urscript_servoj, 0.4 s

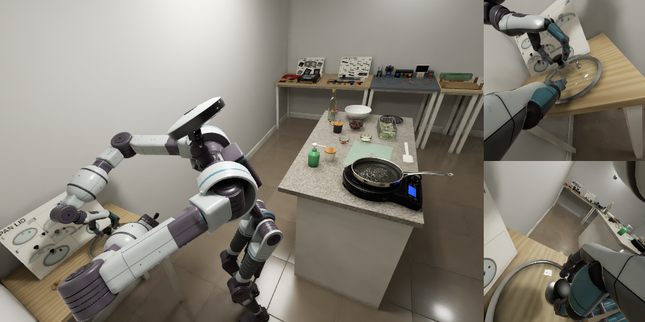R joints 116 32 -109 87 108 -107 -159, 673 -198 944, -1 1 -100, -85 -53 0, 46, tips 22 25 153, 34 92 155, 9 92 155. L joints 114 27 -122 129 27 -68 102, 528 -58 860, 3 -2 -100, -93 37 -4, 35, tips 72 -128 91, 38 -177 119, 6 -189 126. Torso joints 479. Base. Camera 161 872 1861, -21 -82 -54, -95 31 -10
servoj([2.0228, 0.5669, -1.9011, 1.5167, 1.8777, -1.8684, -2.7709]) # right
rq_move(156) # right
set_thumb([0.022, 0.025, 0.153]) # right
set_index([0.034, 0.092, 0.155]) # right
set_middle([0.009, 0.092, 0.155]) # right
servoj([1.9847, 0.4635, -2.1252, 2.2464, 0.4695, -1.1837, 1.7831]) # left
rq_move(181) # left
set_thumb([0.072, -0.128, 0.091]) # left
set_index([0.038, -0.177, 0.119]) # left
set_middle([0.006, -0.189, 0.126]) # left
set_torso([0.479])
set_base([0.000, 0.000, 0.0000])

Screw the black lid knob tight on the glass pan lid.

servoj([2.0719, 0.5412, -1.9691, 1.5564, 1.8201, -1.8609, -2.8949]) # right
set_thumb([0.021, 0.025, 0.153]) # right
servoj([1.9938, 0.4563, -2.1263, 2.2331, 0.5145, -1.1644, 1.7597]) # left
rq_move(185) # left
set_index([0.039, -0.173, 0.124]) # left
set_middle([0.006, -0.190, 0.127]) # left
